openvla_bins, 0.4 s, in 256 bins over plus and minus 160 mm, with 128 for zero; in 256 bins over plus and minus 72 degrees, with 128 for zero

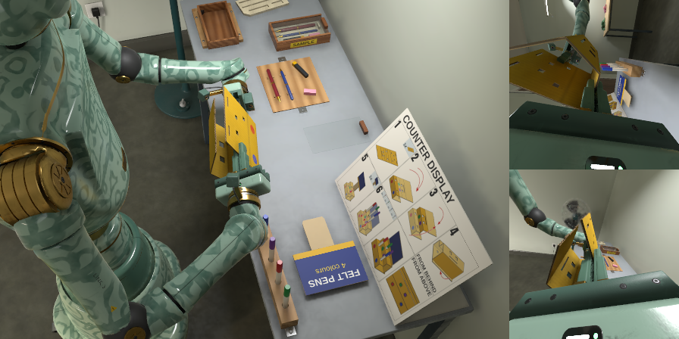R -33 -44 1230, -8 -83 56, 89 -31 -34, 3. L -38 -93 1381, 10 82 -57, 18 55 82, 3. Base. Camera 1268, 0 -57 -82

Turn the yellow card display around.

130 126 131 127 117 136 1 120 129 136 128 133 125 0 128 128 128
